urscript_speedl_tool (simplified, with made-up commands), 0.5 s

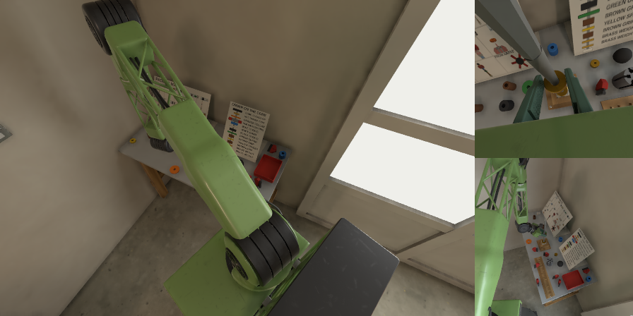R -235 889 795, 36 67 65, 88 0 -48, 38. Base. Camera 1066, 0 80 60, 100 0 0

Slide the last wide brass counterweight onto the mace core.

speedl(in_tool([-0.126, -0.001, 0.113, 0.00, 0.00, 0.00]), a=5)
rq_move(181)
set_base([0.000, 0.000, 0.000])
